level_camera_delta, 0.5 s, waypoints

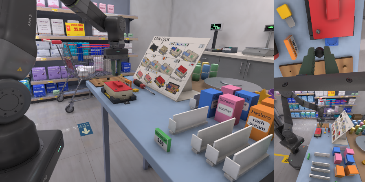R -98 181 779, -1 100 0, -88 0 -47, 16. Base. Camera 266, 1 33 94, 100 -3 0

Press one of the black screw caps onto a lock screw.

R513505476500499499484 B500500500
